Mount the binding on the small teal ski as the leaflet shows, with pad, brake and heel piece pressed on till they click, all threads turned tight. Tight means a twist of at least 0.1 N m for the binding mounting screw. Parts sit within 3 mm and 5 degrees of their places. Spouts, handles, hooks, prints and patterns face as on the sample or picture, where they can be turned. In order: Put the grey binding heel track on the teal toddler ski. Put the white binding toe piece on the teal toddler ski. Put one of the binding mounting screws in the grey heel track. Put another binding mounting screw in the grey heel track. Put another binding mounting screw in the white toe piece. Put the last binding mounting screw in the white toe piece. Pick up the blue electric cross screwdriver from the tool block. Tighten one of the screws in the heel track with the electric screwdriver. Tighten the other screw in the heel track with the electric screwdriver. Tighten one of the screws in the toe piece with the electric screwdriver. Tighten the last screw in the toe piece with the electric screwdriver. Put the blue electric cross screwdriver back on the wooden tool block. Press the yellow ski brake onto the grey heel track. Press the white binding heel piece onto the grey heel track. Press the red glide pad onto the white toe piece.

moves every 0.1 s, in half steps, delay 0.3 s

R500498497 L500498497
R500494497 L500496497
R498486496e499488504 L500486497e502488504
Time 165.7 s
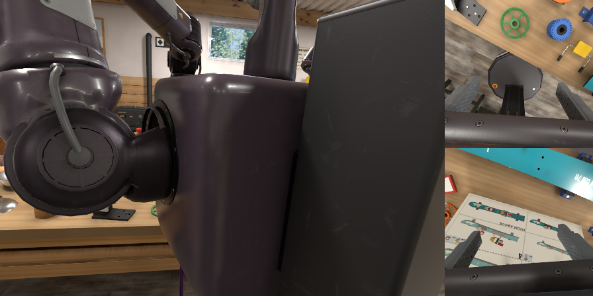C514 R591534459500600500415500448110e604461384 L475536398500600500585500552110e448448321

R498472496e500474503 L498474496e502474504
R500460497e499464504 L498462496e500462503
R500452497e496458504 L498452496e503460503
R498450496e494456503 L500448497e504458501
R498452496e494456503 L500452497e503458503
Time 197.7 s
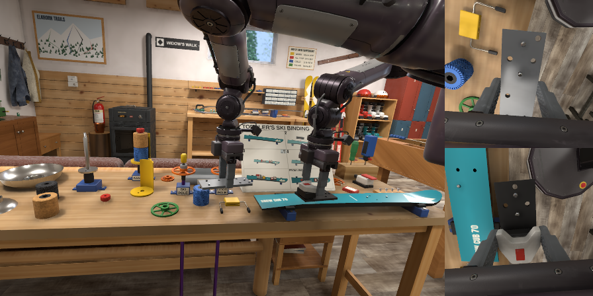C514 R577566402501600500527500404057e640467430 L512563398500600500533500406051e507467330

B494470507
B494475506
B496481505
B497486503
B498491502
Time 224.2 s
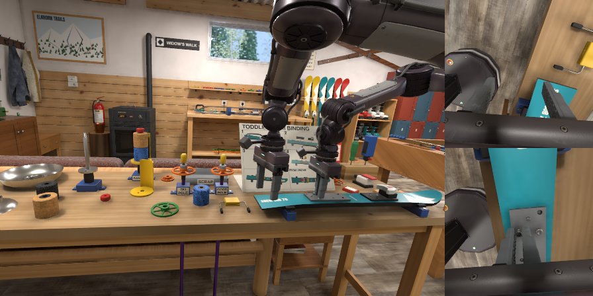C514 R590582424500600501486499599010e656480435 L537569397500600500465500594068e529470329

hold
R503498500500500500511
hold
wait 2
R504488498
R508470500
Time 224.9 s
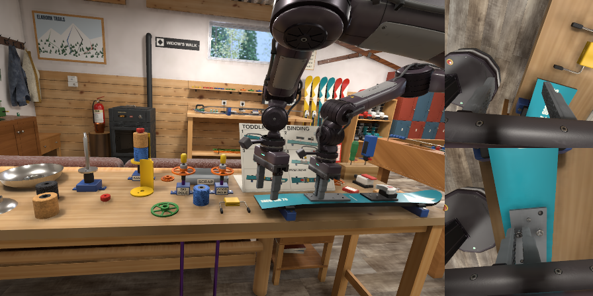C514 R590582424501600500486500599020e656480435 L537569397500600500465500594068e529470329

R527460509
R559462525
R585472538
R596484544
R600492545
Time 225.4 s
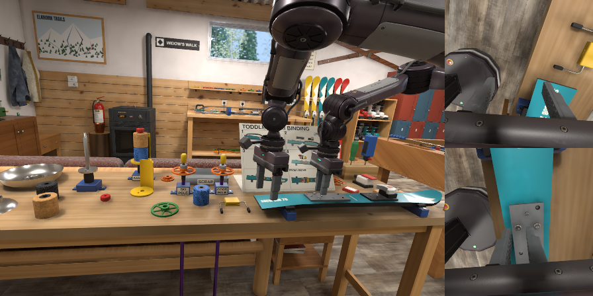C514 R594576426500600501486499599020e663476440 L537569396500600500465500594068e529470329

R599494544
R599492544500500500500
R600492545
R602494546e594484508
R602496546
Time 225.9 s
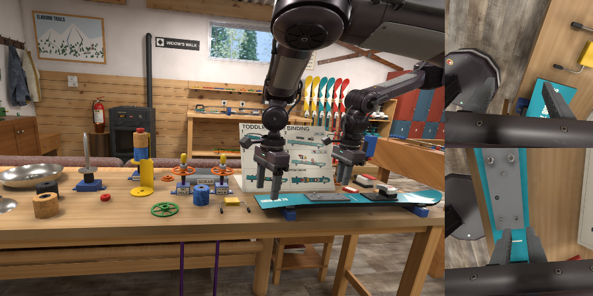C514 R620572439500600500486500599020e689471450 L537569397500600500465500594068e529470329

R600498545
R600502545
R600506545
R600510545
R599514544
